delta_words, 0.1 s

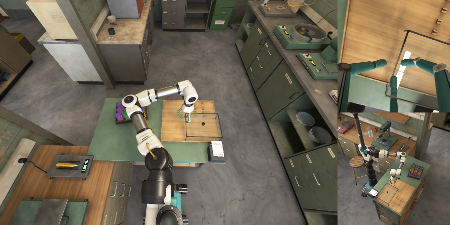R 129 923 512, 0 100 0, 97 0 -24, 35, tips 0 -24 200, 20 12 200, -21 12 200. Base. Head -88 58. Camera 1079, 0 85 52, 100 0 0

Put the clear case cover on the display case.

R right 73 up 1 near 9 tipaway 0 open 1t500500500i500500500m500500500 B500500500 E500500
